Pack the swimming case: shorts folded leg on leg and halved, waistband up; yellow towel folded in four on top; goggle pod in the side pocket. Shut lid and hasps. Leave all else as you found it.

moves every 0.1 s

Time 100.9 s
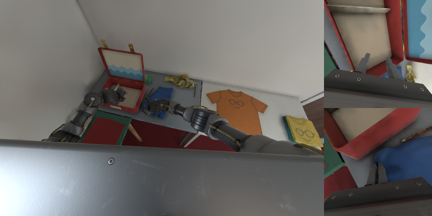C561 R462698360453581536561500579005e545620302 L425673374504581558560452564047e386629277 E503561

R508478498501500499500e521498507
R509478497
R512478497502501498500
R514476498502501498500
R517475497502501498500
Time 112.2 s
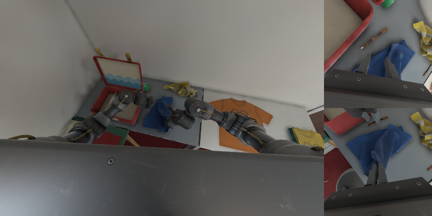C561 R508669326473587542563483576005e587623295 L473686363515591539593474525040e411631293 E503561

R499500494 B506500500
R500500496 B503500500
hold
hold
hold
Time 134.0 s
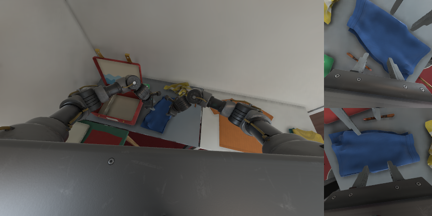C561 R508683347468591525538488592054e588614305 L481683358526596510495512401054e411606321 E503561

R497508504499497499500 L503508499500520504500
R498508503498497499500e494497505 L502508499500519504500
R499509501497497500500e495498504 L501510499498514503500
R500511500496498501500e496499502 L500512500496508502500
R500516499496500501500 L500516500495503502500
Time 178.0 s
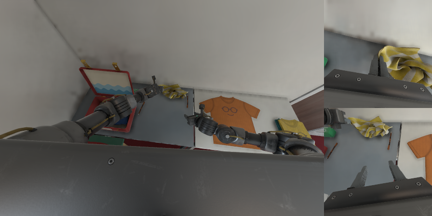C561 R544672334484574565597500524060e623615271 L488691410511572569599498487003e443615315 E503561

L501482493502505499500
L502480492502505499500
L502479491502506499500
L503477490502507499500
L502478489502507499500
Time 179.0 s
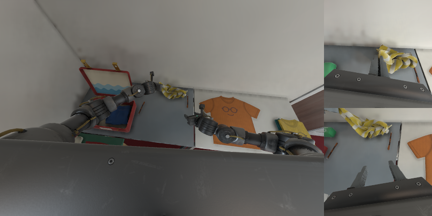C561 R544672334484574565597500524060e624615271 L490669399528566570593498464003e416618313 E503561

L501475483503511499500
L501475482503511499500
L501475482503511499500
L500475481503512499500
L500476481502512499500
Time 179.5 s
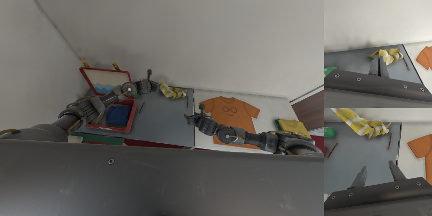C561 R544672334484574565597500524060e624615271 L490657391542562567585499447003e404616311 E503561

L499477481502512499500
L500476481503512499500
L500476480503512499500e479488500
L500476480502512499500e480486502
L499478480502512500500
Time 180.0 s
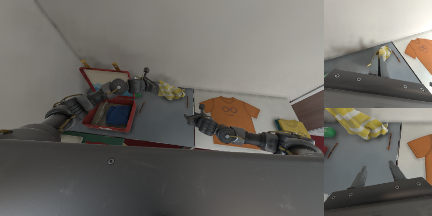C561 R544672334484574565597500524060e624615272 L490645381555558560573500432003e394611310 E503561

L500479480502512500500
L500479481502512499500
L499479482502511499500
L499480481502511499500
L499481482502511500500
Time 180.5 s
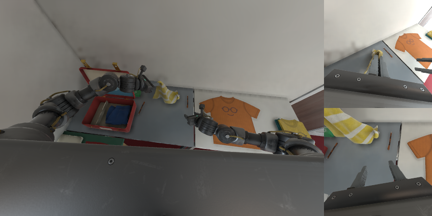C561 R544672334484574565597500524060e624615271 L490635371566556550559503419003e386605310 E503561

L499483482502510500500
L499484483502509500500
L500485483502509499500
L499486485502509499500
L499487487502508500500
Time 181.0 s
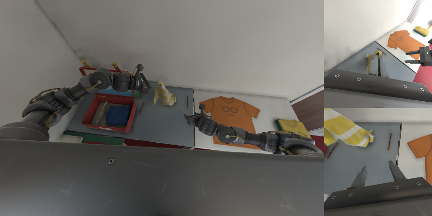C561 R544672334484574565597500524060e624615272 L489627363574554541546505411003e381601310 E503561

L499488488501507500500
L499489488501507500500
L499491489501506500500
L500494493
L500498498500502500500
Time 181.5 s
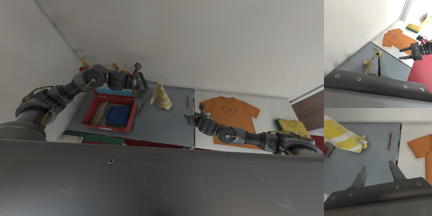C561 R544672334484574565597500524060e624615272 L489622358577553535537507407003e379597310 E503561

hold
hold
hold
hold
R500499499 L500499499
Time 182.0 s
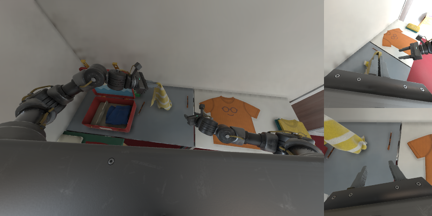C561 R544672334484574565597500524060e624615271 L489623358577553534536507407003e379597310 E503561

R500494500e501494500 L500494499e498493500
R500487500e501486500 L500486500e498485500
R500479500e501479500 L500479500e499478500
R500479499e500477500 L500479499e499478499
R500482499e500481500 L500483499e499482499
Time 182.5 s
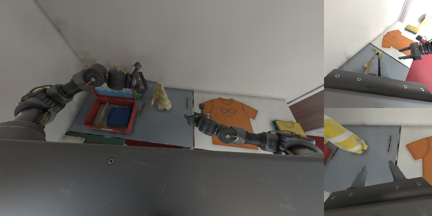C561 R544671334484574565597500524060e624615272 L489622358577553534536507407003e378596311 E503561

Re500491500
L500498500
hold
hold
hold
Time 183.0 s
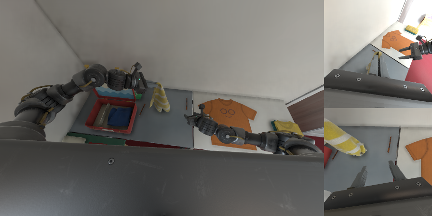C561 R544672334484574565597500524060e624615271 L489623358577553534536507407003e378597310 E503561

hold
hold
hold
hold
hold
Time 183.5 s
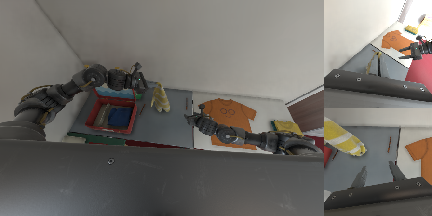C561 R544672334484574565597500524060e624615272 L489622358577553534536507407003e378597311 E503561

hold
hold
hold
hold
hold
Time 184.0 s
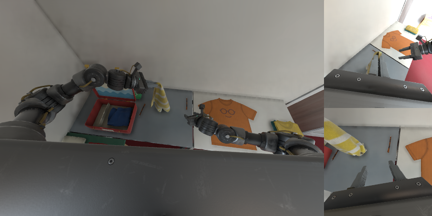C561 R544672334484574565597500524060e624615272 L489622358577553534536507407003e378597311 E503561

hold
hold
hold
hold
hold
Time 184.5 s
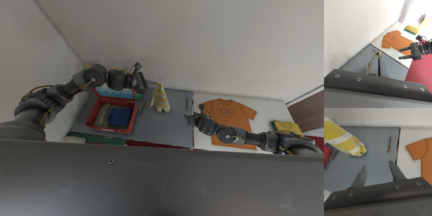C561 R544672334484574565597500524060e624615272 L489622358577553534536507407003e378597311 E503561

hold
hold
hold
hold
hold
hold
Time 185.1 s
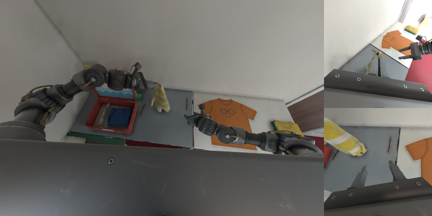C561 R544672334484574565597500524060e624615272 L489622358577553534536507407003e378597311 E503561

hold
hold
hold
hold
hold
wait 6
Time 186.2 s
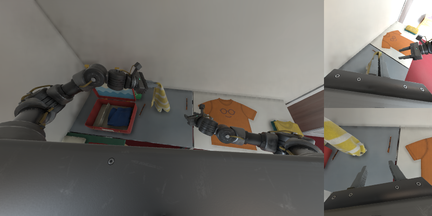C561 R544672334484574565597500524060e624615272 L489622358577553534536507407003e378597311 E503561

hold
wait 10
L499496501501497499500
L498492502501495498500
L497489503501493497500
L497488504501492496500
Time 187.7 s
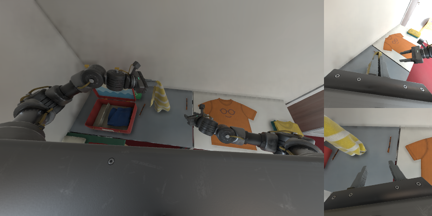C561 R544672334484574565597500524060e624615272 L488619359576551540543507410003e378597310 E503561

L497487504501490496500
L497487504502489496500
L497486505502488496500
L497486505502487495500
L497484506502486495500
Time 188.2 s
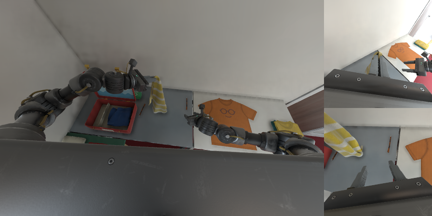C561 R544672334484574565597500524060e624615272 L486613361570544556560505420003e377599308 E503561

L497485506501486495500
L497486507501485494500
L497488507500484492500
L497488507500483490500
L497488507499483489500
